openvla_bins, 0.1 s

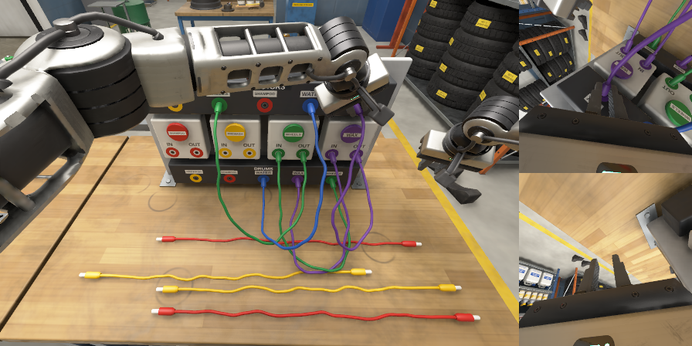R 414 -14 559, 20 33 92, -90 -30 30, 25. L 207 -138 489, 49 12 86, -83 38 41, 13. Base. Head 0 46. Camera 553, 0 -69 -72

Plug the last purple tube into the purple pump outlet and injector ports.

128 128 128 128 128 128 58 128 128 128 128 128 128 0 128 128 128 128 128
